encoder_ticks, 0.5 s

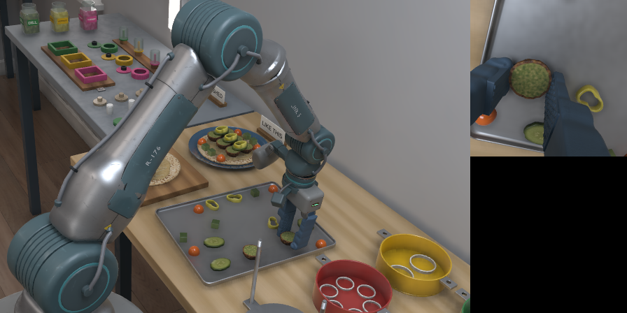R joints 9 36 104 8 40 2, 576 -63 26, 2 9 -100, 29 95 9, 36. Torso joints 167. Base. Camera -392 -594 868, 70 50 -52, 62 -78 9
2149,2462,3227,2141,2500,2068,36,167,0,0,2048

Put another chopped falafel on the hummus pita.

2107,2390,3221,2126,2568,2179,33,167,0,0,2048
